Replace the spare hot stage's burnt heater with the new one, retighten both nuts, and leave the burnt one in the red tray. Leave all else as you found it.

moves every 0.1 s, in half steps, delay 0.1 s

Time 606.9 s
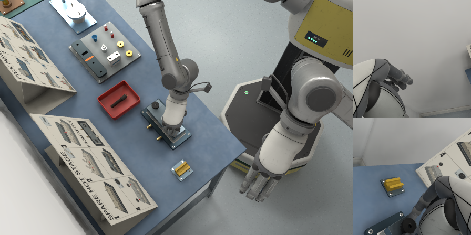C567 R505806369500600500469500405012t515530635i517570636m507547580r489543571e484696450 L549702305500600500547500588104t509510633i525388635m507387635r489387631e637696314

Rt502523492i503478492m500500497r500500497
R503498501500504500500t503530489i505471488m500500496
R503498501500524500500t503529489i505472488r500500497
R503498501501546502500t503530489i505471488m500500497r500500497
R503498501501572502500t503530489m500500497r500500497
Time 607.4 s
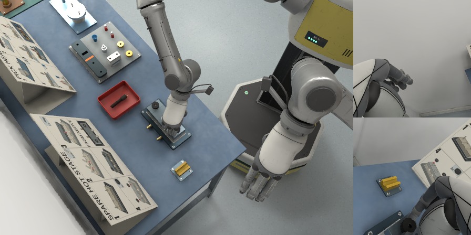C567 R505806369500600500457500410009t516532634i516568635m507547576r489543567e483697450 L549702305500600500547500588104t509510633i525388635m507387635r489387631e637696314

R503498501500590500500t503530489m500500497r500501497e501534436
R506498500500598500500t504530488m500500497r500501497
R506498498501600502500t504530488m500500497r500501497
R506498498501600502500t504530488m500500497r500501497
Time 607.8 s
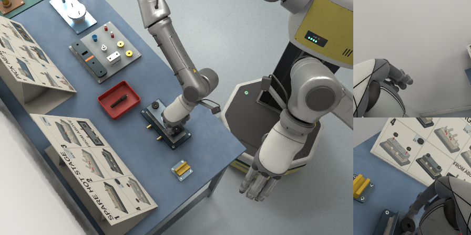C567 R505806370501600499410500456009t516532634i522567636m507547572r489544563e484704439 L549702305500600500547500588104t509510633i525388635m507387635r489387631e637696314

R506498498501598502500t504530488m500501497r500501498e520538417
R505498496503598501500
R503498497502600499500t505530488m500501498r500501499
R503498497500600500500
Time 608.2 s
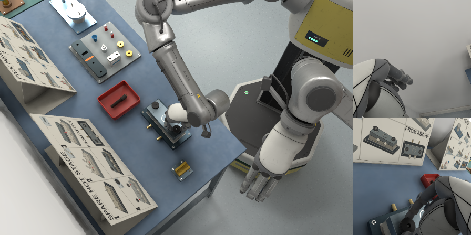C567 R505806370500600500404500529009t516532634i522567636m507548568r489545561e487712424 L549702305500600500547500588104t509510633i525388635m507387635r489387631e637696314

R503498497500600500500e515532463
R501498497500600500500e515520465
R501498496500596500500
R501498496500578500500
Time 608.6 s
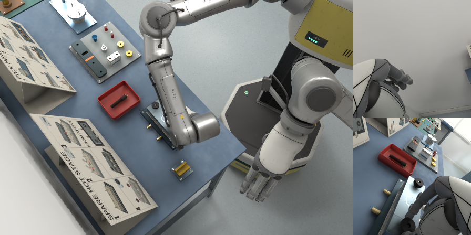C567 R506806369500600500450500587009t516532634i523568636m507548567r489546560e490718416 L549702305500600500547500588104t509510633i525388635m507387635r489387631e637696315

R499498498500558500500t507530489i499471487
R499498498500532500500t508530489
Rt509530488
Rt509530488
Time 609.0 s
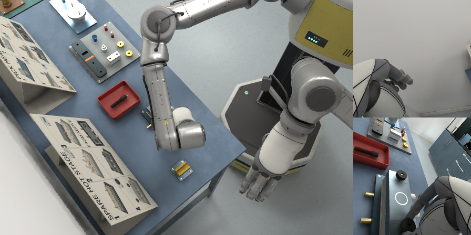C567 R506806369500600501483499598010t516532634i520568636m507548567r489546560e490722416 L549702305500600500547500588104t509510633i525388635m507387635r489387631e637696314

R500498500497502499500t509530488i502472488
Rt509530488
Rt510531488i505473489
Rt507524492i503480493
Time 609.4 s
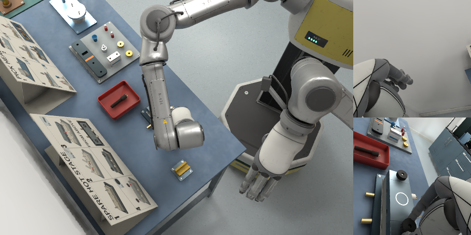C567 R505806369500600500483500599010t515532634i516568635m507548567r489546560e490722417 L549702305500600500547500588104t509510633i525388635m507387635r489387631e637696314

R504496499t503508498i501493498
Rt500499500i500499500
Ri500500499
R503494501t500499500i500500499
Rt500499500
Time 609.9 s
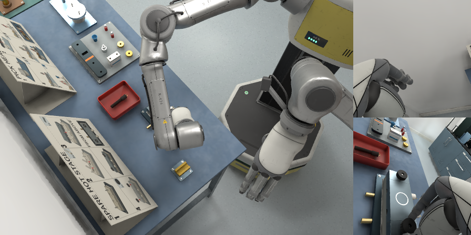C567 R505806369500600500483500599013t515530634i516571635m507548567r489546560e490722416 L549702305500600500547500588104t509510633i525388635m507387635r489387631e637696314

R503490501t500497500i500501500e503494490
R503478501t499494499i500506500m500499504r500499503e502476489
R503462501500498500500t499492499i500510500m500499506r500498506e502462489
R504450507500492500500t499491500i500511500m500500507r500498508e498460501
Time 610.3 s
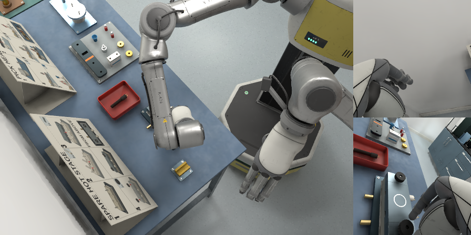C567 R506803369500600500483500599019t515526634i516575635m507548570r489545562e490719416 L549702305500600500547500588104t509510633i525388635m507387635r489387631e637696315

R508444516500482500500t498491500i500510500m500500507r500499506e497450510
R509448533501464502500t498490500i500510500m500500506r500499505e496440514
R512450542501448502500t498490500i500510500e495442523
R514452546502440499500t498490500i500510500m499500502
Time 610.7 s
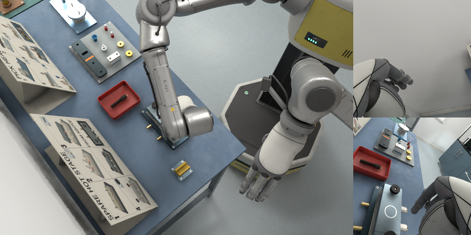C567 R507791374499600499463501593038t513514634i516589635m507547578r489543570e489707419 L549702305500600500547500588104t509510633i525388635m507387635r489387631e637696315

R512458547502442499500i500506500
R510460541503448501500m500500501
R511466537503456501500
R510474528502466499500
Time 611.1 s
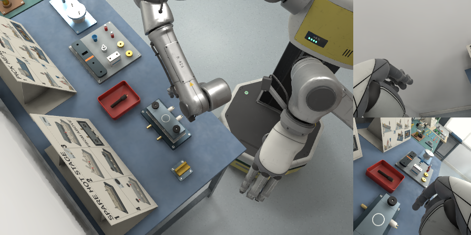C567 R509783383500600499428500570050t511506634i516596635m507547580r489543571e487697428 L549702305500600500547500588104t509510633i525388635m507387635r489387631e637696314

R507480521500476500500
R506488511500488500500
R503496503
hold
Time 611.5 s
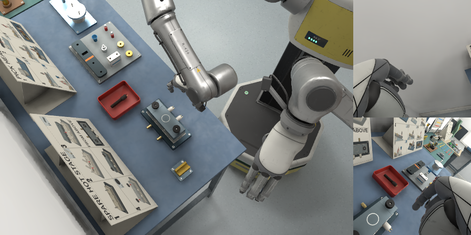C567 R510779387500600499419501558050t511505634i516596635m507547580r489543571e486693434 L549702305500600500547500588104t509510633i525388635m507387635r489387631e637696314

hold
hold
hold
hold
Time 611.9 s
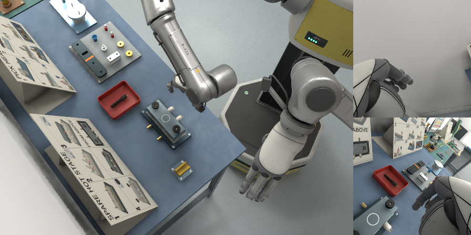C567 R509780387500600500419500558050t511505634i516596635m507547580r489543571e486694433 L549702305500600500547500588104t509510633i525388635m507387635r489387631e637696314

hold
hold
hold
hold
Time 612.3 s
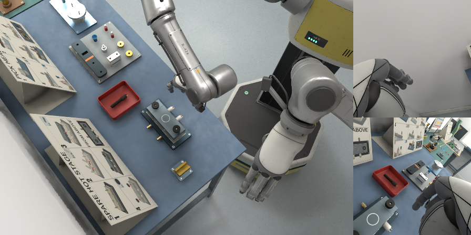C567 R509780387500600500419500558050t511505634i516596635m507547580r489543571e486694433 L549702305500600500547500588104t509510633i525388635m507387635r489387631e637696314

done
